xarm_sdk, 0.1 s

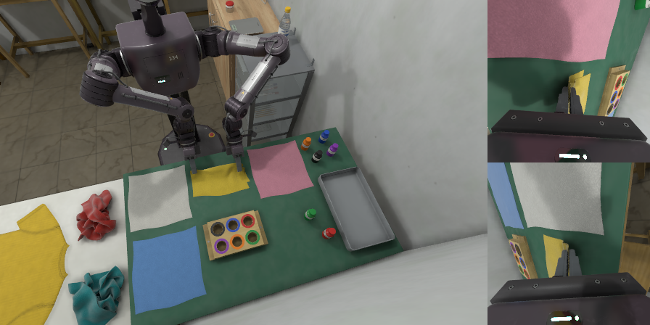R 509 -31 27, 64 -9 -77, -76 10 -64, 2. L 569 160 25, 64 -9 -77, 76 -11 64, 3. Base. Camera 1009 -29 996, -42 20 -89, 37 93 3
right.set_servo_cartesian([509.1, -31.3, 26.9, -140.0, -0.1, -97.9])
right.set_gripper_position(19)
left.set_servo_cartesian([569.4, 159.8, 25.1, 140.0, -0.1, 82.1])
left.set_gripper_position(21)
base.move(0.0, 0.0, 0.0)

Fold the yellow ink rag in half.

right.set_servo_cartesian([512.0, -31.7, 29.1, -140.0, -0.1, -97.9])
right.set_gripper_position(204)
left.set_servo_cartesian([572.9, 158.9, 28.1, 139.9, -0.1, 82.1])
left.set_gripper_position(214)
